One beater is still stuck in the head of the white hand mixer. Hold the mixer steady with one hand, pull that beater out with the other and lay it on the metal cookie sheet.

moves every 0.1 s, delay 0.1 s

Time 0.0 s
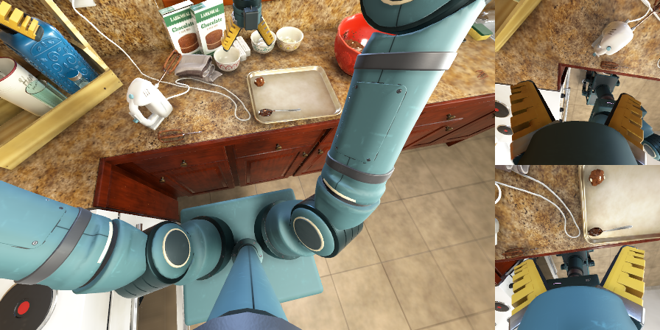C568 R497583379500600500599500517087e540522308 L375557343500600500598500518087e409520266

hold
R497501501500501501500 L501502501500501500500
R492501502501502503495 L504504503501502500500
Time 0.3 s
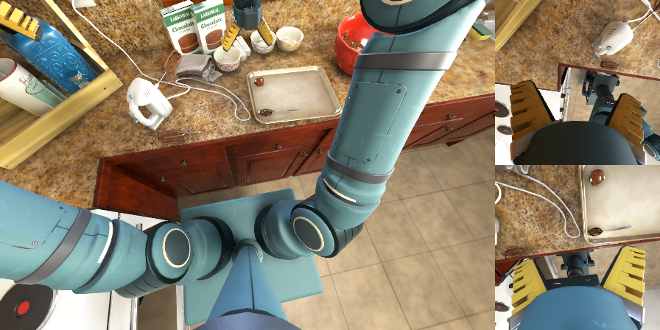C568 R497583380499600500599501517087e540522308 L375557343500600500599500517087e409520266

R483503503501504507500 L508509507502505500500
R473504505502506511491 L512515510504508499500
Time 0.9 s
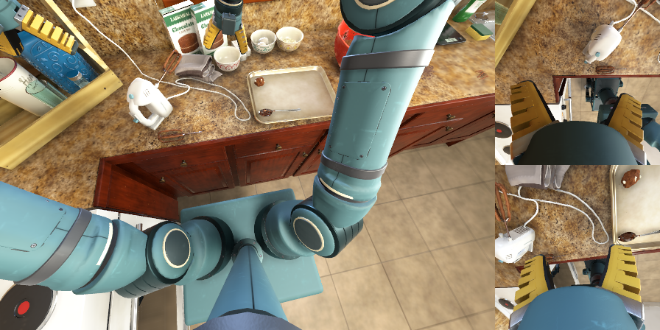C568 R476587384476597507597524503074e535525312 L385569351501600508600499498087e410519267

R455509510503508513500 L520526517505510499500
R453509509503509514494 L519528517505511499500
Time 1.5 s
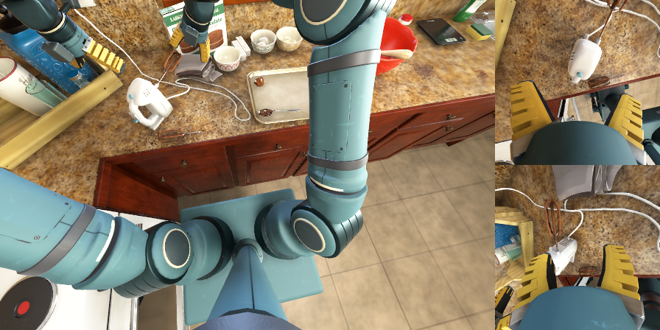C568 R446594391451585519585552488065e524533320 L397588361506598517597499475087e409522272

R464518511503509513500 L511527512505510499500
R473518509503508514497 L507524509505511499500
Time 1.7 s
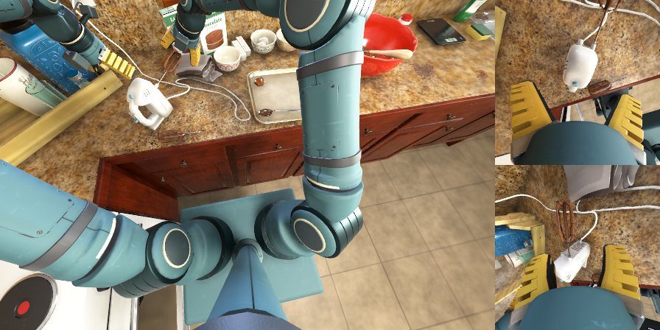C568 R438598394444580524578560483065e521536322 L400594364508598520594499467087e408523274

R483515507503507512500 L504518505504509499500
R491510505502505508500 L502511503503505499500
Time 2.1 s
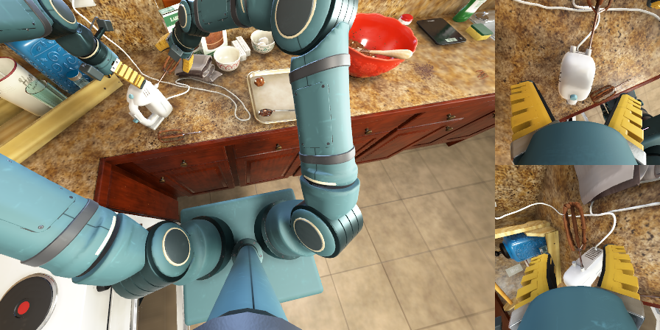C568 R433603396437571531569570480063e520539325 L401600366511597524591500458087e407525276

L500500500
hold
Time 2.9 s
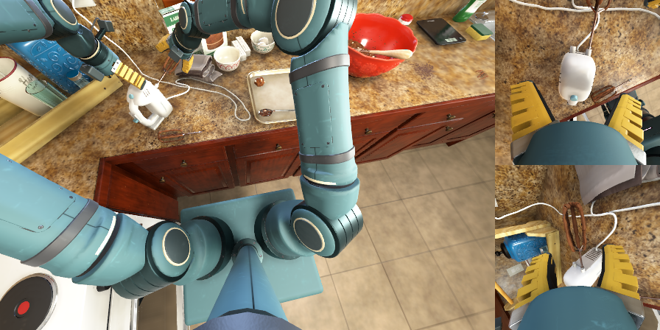C568 R433603396437571531569570480063e520540325 L401600366511597524591500458087e407525276

R494506501 L500515501
R489512503 L501523503
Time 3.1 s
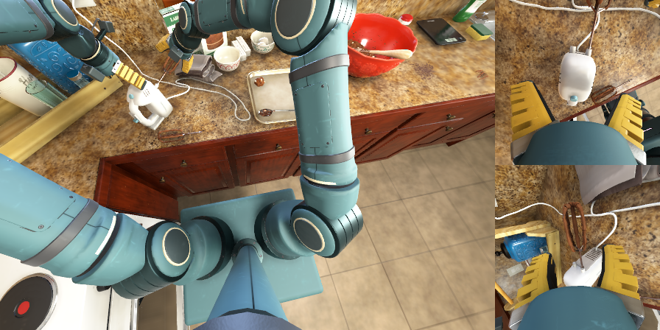C568 R432603396437571531569570480063e519540326 L401602366511597524591500458087e406525277

R485517505 L502528505
R483520506 L502528506
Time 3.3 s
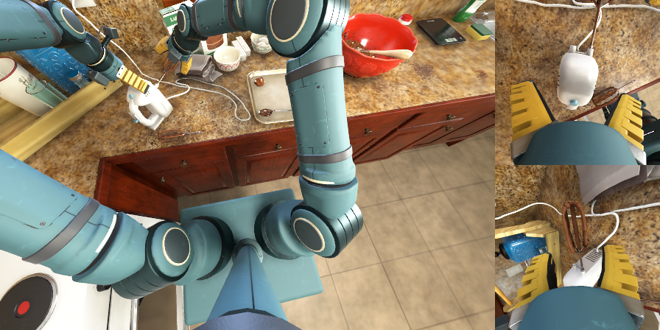C568 R429606397437571531569570480063e516543327 L401607367511597524591500458087e406527279

R483519506 L502524506
R485516506501501500500 L502517504
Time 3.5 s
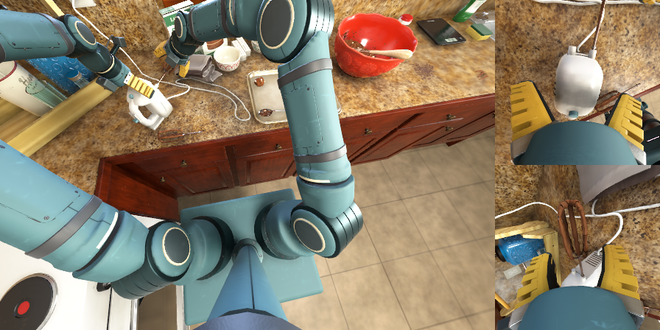C568 R426611398437571531569570480063e512547329 L402613368511597523591500458087e405529282

R488514506 L501510502500500500460
R492510505 L500504501500500500460
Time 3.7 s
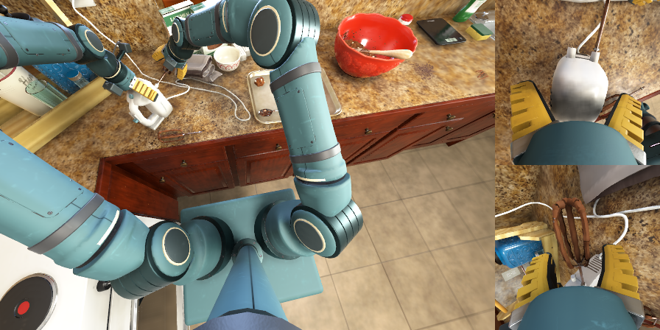C568 R422614400437571532569570480063e509550330 L402617369511597523591500458087e405530283

R495506503 L500501500500500500460
L500500500
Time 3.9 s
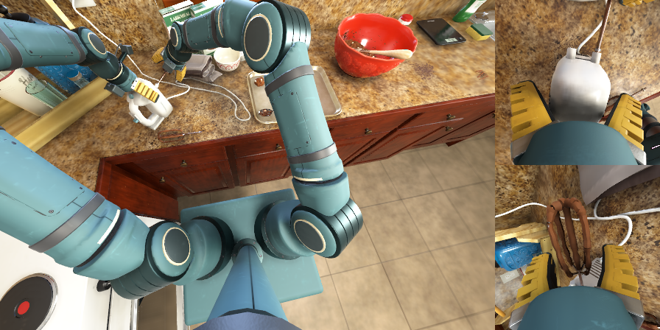C568 R421616401437571532569570480063e508552330 L402617369511597523591500458082e405530284

L500500500500500500460
R500500499 L500499500500500500490
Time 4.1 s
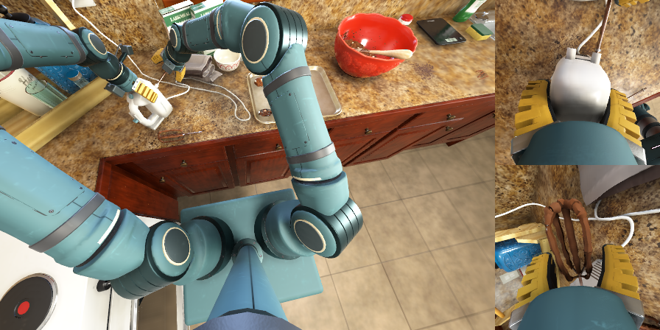C568 R421616401437571532569570480063e508552330 L402617369511597523591500458066e405530284

R500500500500500500460 L500499500500500500490
R500500500500500500460 L500499500500500500490
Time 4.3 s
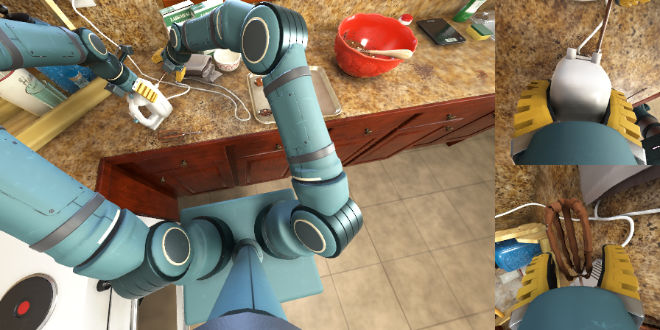C568 R420616401437571532569570480063e508552330 L402617369511597524591500458066e405530284

R500500500500500500460
hold
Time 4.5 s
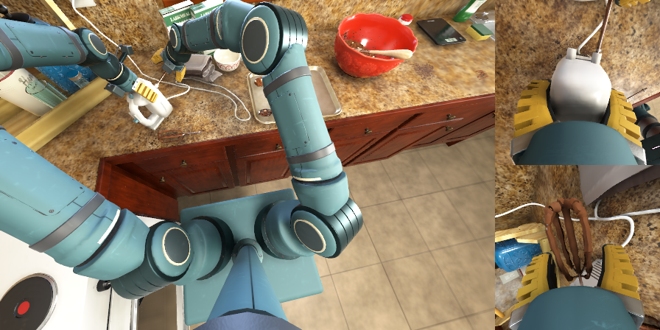C568 R420617401437571532569570480059e508552330 L402617369511597524591500458066e405530284

R500500500500500500460
R500500500500500500462
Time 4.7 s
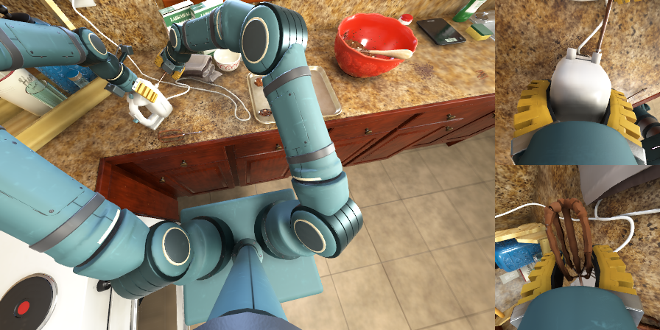C568 R421616401437571532569570480030e508552330 L402617369511597524591500458066e405530284

hold
hold
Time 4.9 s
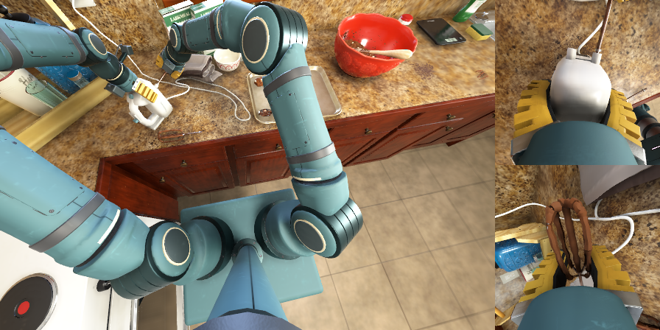C568 R421616401437571532569570480028e508552330 L402617369511597524591500458066e405530284

hold
hold
hold
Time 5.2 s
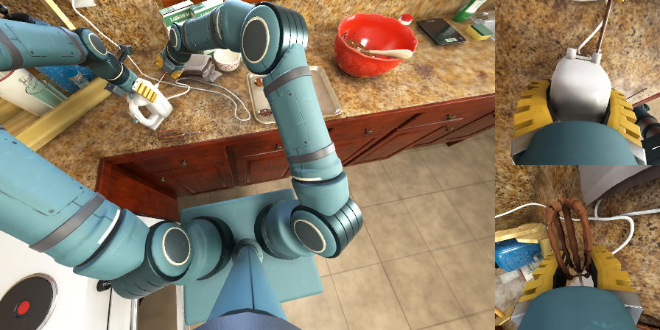C568 R421616401437571532569570480028e508552330 L402617369511597524591500458066e405530284

hold
hold
L500498500
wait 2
R500500502 L500500500
R501500504 L500501500
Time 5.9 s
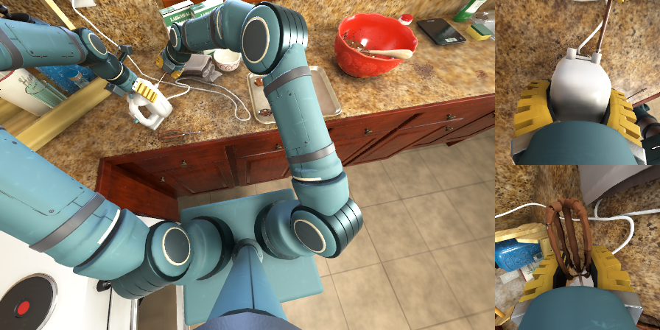C568 R421616401437571532569570480028e508552330 L402617369511597524591500458066e405530284

R503499507 L500502499
R505498511 L500503499
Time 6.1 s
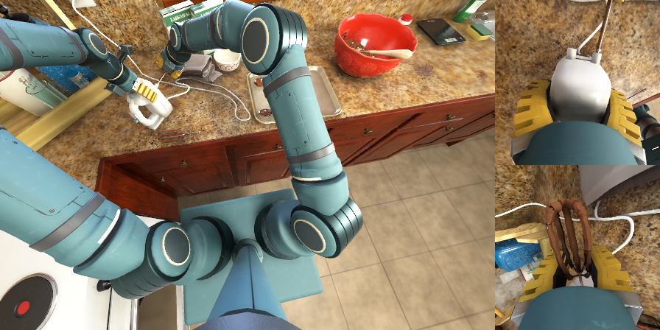C568 R421616401437571531569570480028e508553331 L402617370511597524591500459066e405530284

R507498514
R508497516
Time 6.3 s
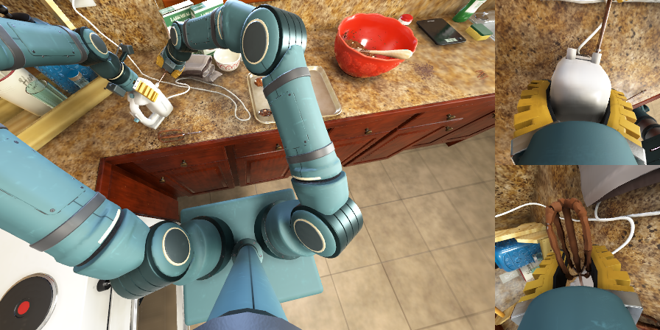C568 R421616403437571530569570480028e508554331 L403617370511596524591500459066e405531284

R509496517 L498503495
R504498510
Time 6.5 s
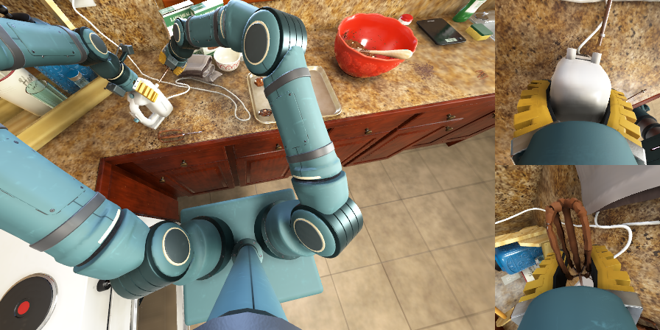C568 R423616406437571531569570480028e509555332 L402617369511597524591500458066e405530284

R503498507
R502499505
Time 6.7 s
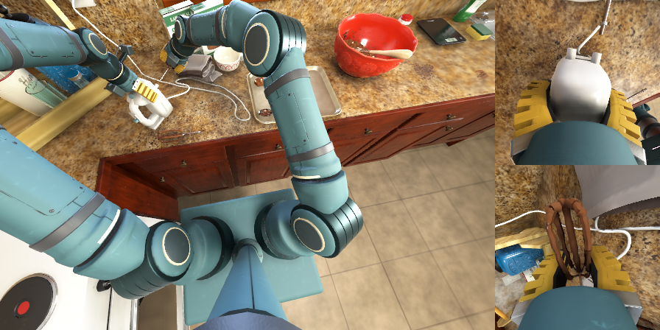C568 R424615408437571532569570480028e509556333 L402617369511597524591500458066e405530284

R501500503
hold
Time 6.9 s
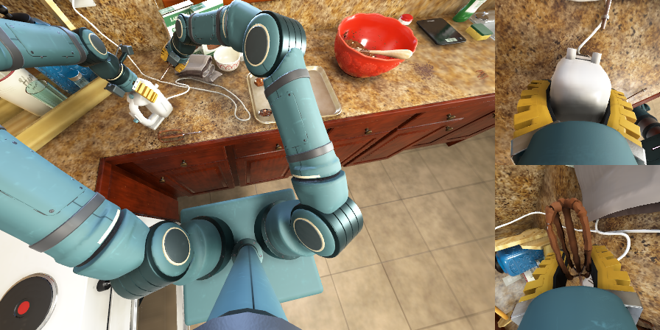C568 R424615409437571532569570480028e509556333 L402617369511597524591500458066e405530284

hold
R505498500 L499501498500500500516
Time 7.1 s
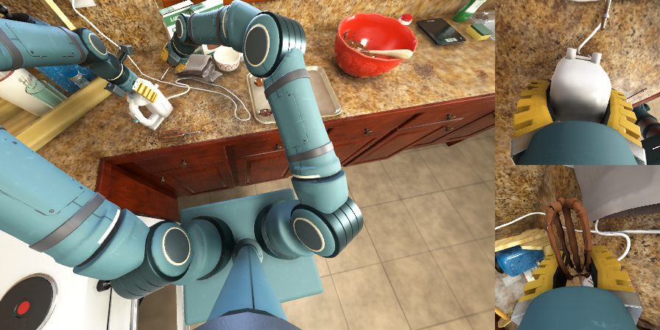C568 R424615409437571532569570480028e509556333 L402617369511597524591500458066e405530284

R512496499 L499499498
R523493499 L499498499
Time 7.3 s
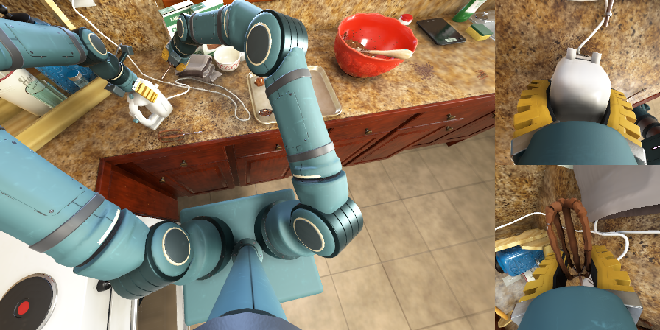C568 R427615409437571532569570480028e511555333 L402617369511597524591500458066e405530283

R533490499
R542489499
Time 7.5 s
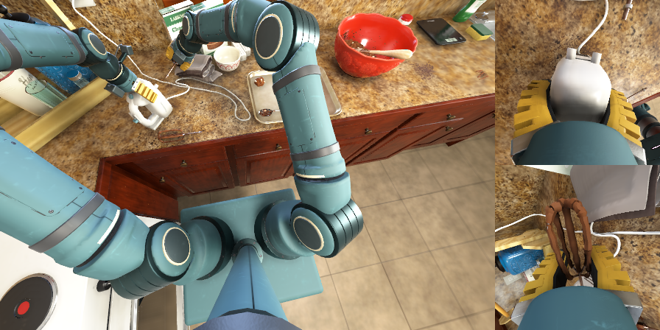C568 R433613408437571532569570480028e517551333 L402617369511597524591500458081e405530283

R547489499499500500500
R549492498498501499500
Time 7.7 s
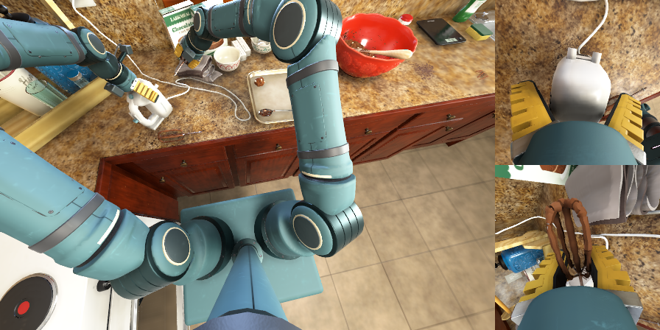C568 R444610408437571532568570480028e526547332 L402617369511597524591500458087e405530283

R549496498497502497500
R551499498494504494500 L500497499
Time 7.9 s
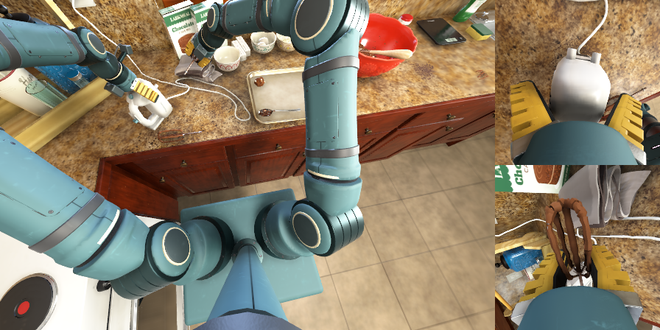C568 R454609407439573532569568477028e533543330 L402617369511597524591500458087e405530283

R551502499491506491500 L499491497
R550505499490508490500 L498483495
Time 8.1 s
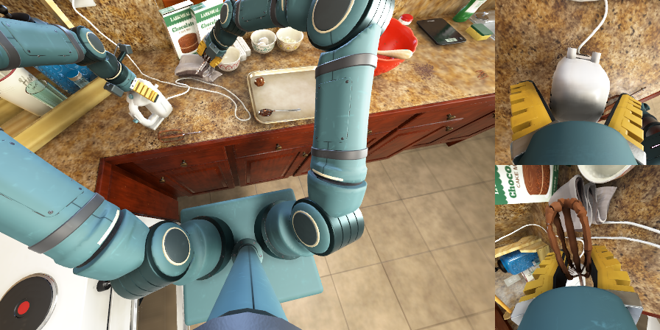C568 R466609407445578529572563470028e537540327 L402615368511597524591500458087e405529282

R550508498490508489500 L497476494
R551510498490508489500e510494495 L497470491
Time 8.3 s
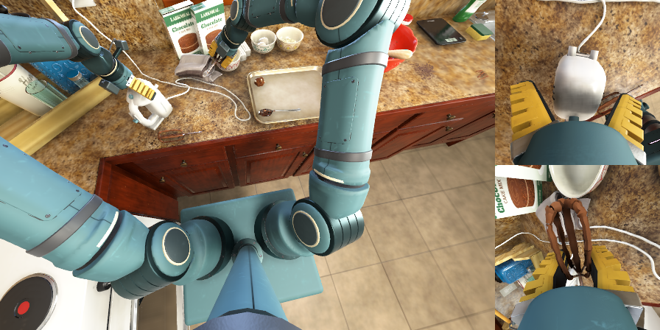C568 R477611406452584526574554461028e539538325 L401610367511597524591500458087e406527279

R550510499490508489500 L496467487
R551511499490508489500 L495467483
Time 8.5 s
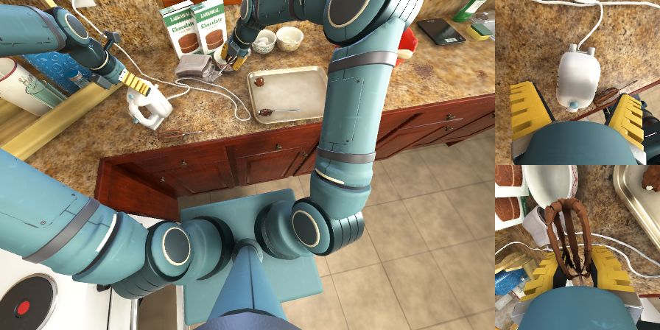C568 R488613406461589522576545453028e541537325 L400603364511597524591500458087e406525275

R548510498491507490500 L494470479
R549510498491507490500 L493474475
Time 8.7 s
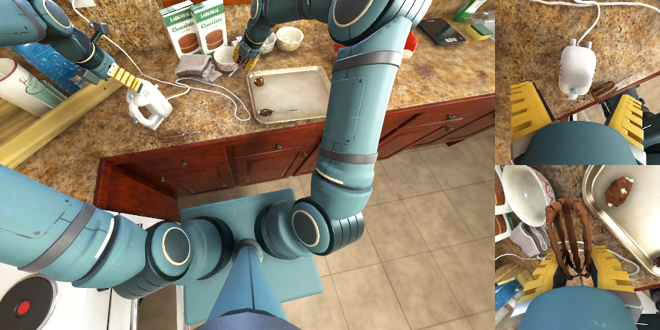C568 R498616405468593518576536446028e543537324 L399596360511597524591500458087e407522269

R550510499490508490500 L493477473
R550511499490508490500 L493481472
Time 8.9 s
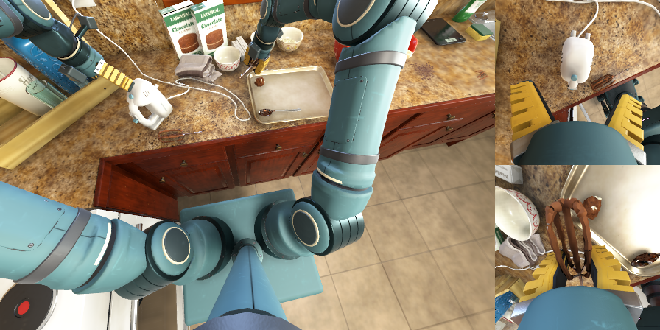C568 R509618405476596512575526439028e544537324 L397591354511597524591500458087e409519263

R549514498490508489500 L493485473
R546518498491508489500 L494489477
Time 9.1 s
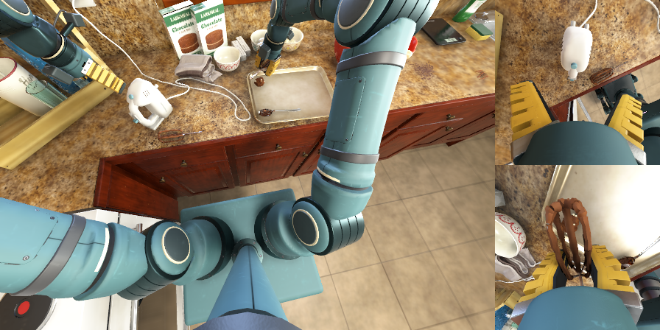C568 R520621404484599506572516433028e545538325 L396587348511596524591500458087e410517257

R542523499491507490500 L495491483
R535529499493505493500 L497494489
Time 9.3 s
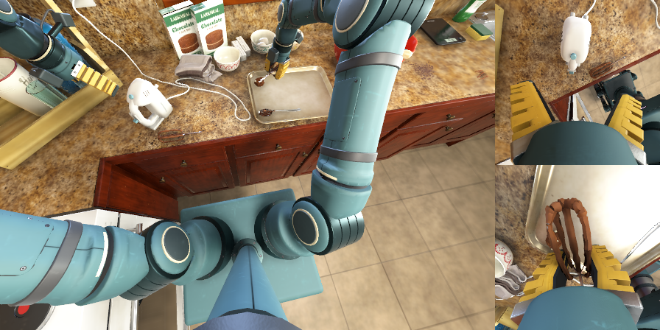C568 R530625404492600500569506428028e545541328 L395585344511597524591500458087e411516254

R526531499496503495500 L499496493
R516529500
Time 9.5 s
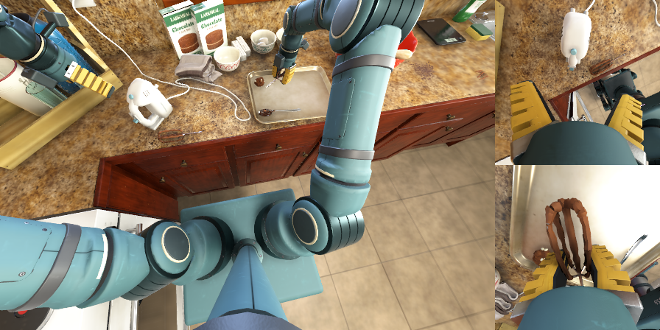C568 R536632403495600497568501426028e546544330 L394584342511597524591500458087e411515252

R510526500 L499500499
R506522500500501500500
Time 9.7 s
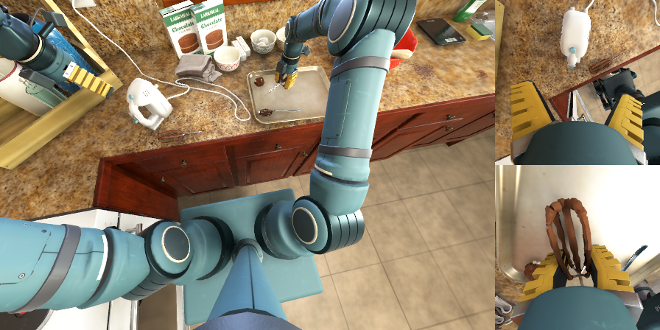C568 R538638403496600497567500426028e547547332 L394584342511597524591500458087e411515252

R504518499
R503512499500500500500
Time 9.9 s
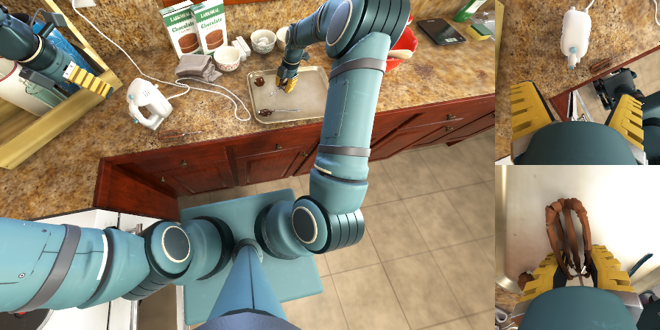C568 R539642403496600496567500426028e547549333 L394584342511597524591500458087e411515252

R501507500
R500502501
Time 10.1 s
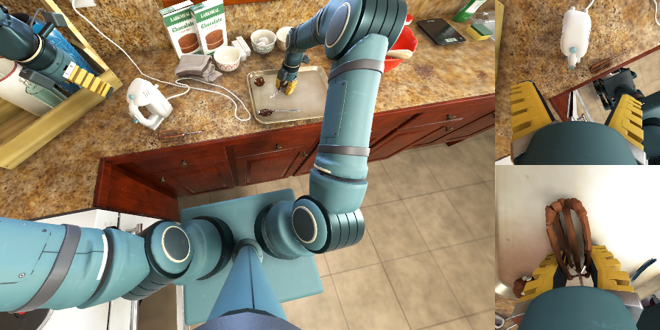C568 R540644403496600496567500426028e547550334 L394584342511597524591500458087e411516252

R500501500
R500501500
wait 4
L500501500
hold
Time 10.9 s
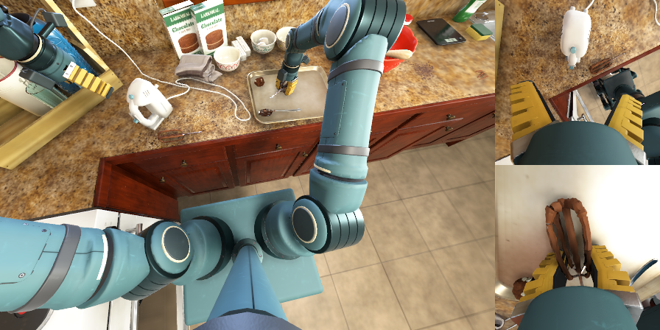C568 R540644403496600496567500426028e547550334 L394584342511597524591500458087e411516252

hold
hold
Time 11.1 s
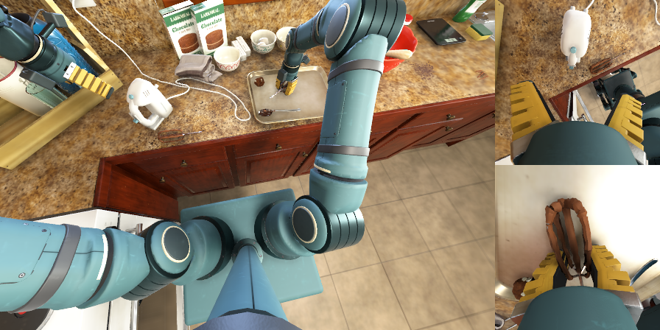C568 R540644403496600496567500426028e547550334 L394585342511597524591500458087e411516252

R500500500500500500536
hold
R500499500
hold
R500498500
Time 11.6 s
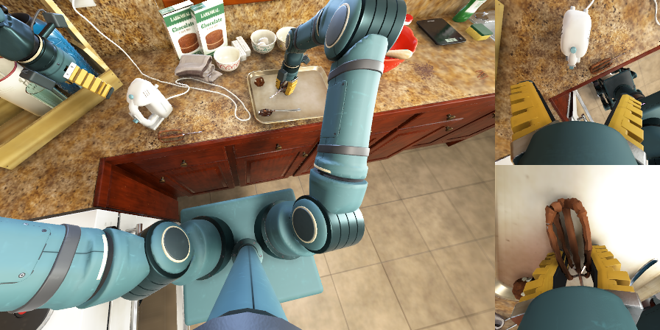C568 R540644403496600496567500426038e547550334 L394585342511597524591500458087e411516252

R500497500
R500494500
